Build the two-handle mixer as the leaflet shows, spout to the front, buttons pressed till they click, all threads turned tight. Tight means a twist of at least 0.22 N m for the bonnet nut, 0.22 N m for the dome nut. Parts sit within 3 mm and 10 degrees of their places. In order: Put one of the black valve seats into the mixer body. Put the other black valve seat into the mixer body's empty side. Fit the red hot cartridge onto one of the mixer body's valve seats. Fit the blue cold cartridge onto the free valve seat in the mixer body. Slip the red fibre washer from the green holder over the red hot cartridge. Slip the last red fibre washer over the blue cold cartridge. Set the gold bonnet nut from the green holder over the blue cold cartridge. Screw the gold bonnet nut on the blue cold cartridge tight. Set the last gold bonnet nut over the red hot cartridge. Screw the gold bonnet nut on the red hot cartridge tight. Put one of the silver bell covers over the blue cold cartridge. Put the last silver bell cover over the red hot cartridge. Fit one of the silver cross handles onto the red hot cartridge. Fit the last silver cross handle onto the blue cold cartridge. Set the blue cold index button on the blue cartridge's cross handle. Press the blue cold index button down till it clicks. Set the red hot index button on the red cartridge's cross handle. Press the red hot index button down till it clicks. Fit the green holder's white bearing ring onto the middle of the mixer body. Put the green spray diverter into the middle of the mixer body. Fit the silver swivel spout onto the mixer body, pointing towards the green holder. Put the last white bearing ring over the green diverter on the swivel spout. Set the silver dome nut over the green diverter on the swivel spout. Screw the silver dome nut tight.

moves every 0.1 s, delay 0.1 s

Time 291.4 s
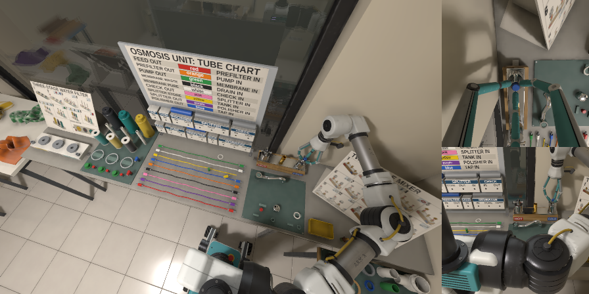C560 R611713354500600501427500432025t500481700i516509700m484510700e625652266

Rm499500500
hold
R498498499
R498496499
R498494499
R498493499
R498493499
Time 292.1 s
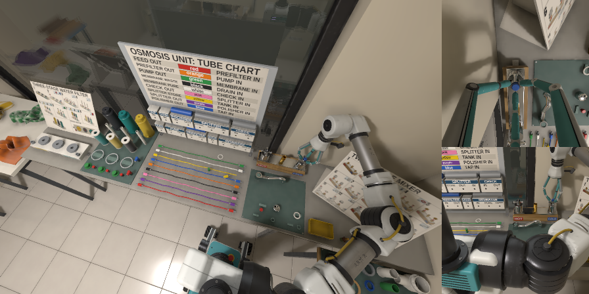C560 R611712354500600501427500432025t500481700i516509700m483510700e625652266

R499493499
R499493499
hold
hold
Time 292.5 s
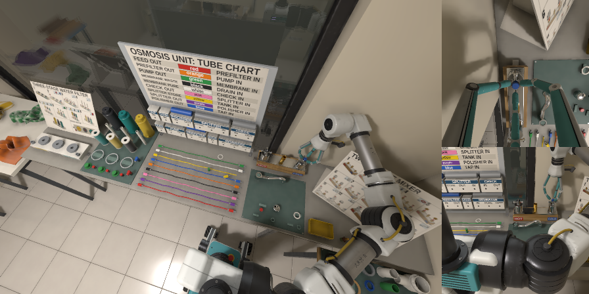C560 R611711354500600501427500432025t500481700i516509700m483510700e625651266

hold
Rt500504500i496498500m504498500
Rt500505500i495498500m505497500
Rt500505500i495497500
